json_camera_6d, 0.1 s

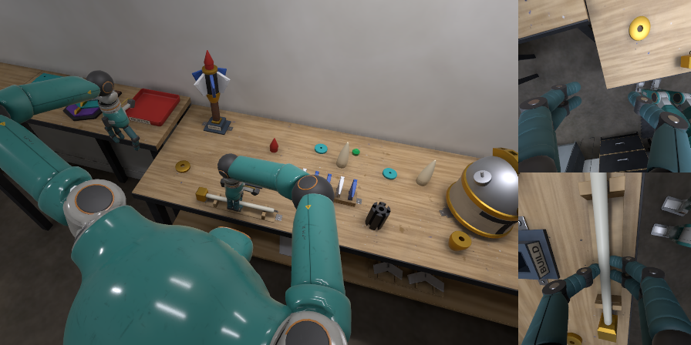R -72 104 1099, 5 52 85, -28 82 -49, 10, tips 0 -14 144, 12 13 146, -12 13 146. L -451 -105 1067, 0 63 77, 85 41 -34, 68, tips 0 43 146, 12 -42 147, -12 -42 147. Base. Camera 948, 0 -64 -77
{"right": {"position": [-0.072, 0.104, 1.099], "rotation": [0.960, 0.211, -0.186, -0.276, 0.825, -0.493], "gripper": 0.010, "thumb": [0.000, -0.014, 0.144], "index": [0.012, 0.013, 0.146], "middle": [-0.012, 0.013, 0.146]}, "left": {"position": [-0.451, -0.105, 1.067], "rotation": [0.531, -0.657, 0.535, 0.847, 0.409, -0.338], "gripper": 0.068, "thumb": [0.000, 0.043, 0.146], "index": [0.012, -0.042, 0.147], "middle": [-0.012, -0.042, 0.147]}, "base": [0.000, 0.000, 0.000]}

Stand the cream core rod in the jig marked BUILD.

{"right": {"position": [-0.071, 0.085, 1.080], "rotation": [0.965, 0.181, -0.189, -0.252, 0.832, -0.495], "gripper": 0.000, "thumb": [0.000, 0.011, 0.130], "index": [0.012, -0.007, 0.136], "middle": [-0.012, -0.008, 0.137]}, "left": {"position": [-0.451, -0.105, 1.067], "rotation": [0.531, -0.657, 0.535, 0.847, 0.409, -0.338], "gripper": 0.068, "thumb": [0.000, 0.043, 0.146], "index": [0.012, -0.042, 0.147], "middle": [-0.012, -0.042, 0.147]}, "base": [0.000, 0.000, 0.000]}
